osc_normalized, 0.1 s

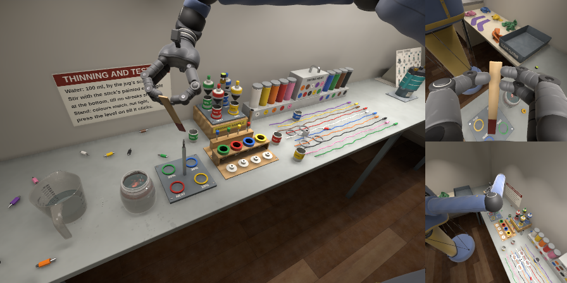R 685 -86 423, -52 63 -58, 76 65 1, 16, tips 0 -22 159, 15 17 160, -15 17 160. Base. Camera 236 119 695, 60 -49 -63, -59 -80 7

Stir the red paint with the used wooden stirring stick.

[0.029, 0.045, 0.028, 0.061, 0.025, -0.143, 0.98, 0.000, 0.000, 0.000, 0.000, 0.000, 0.000, 0.000, 0.000, 0.000, 0.000, 0.000, 0.000]
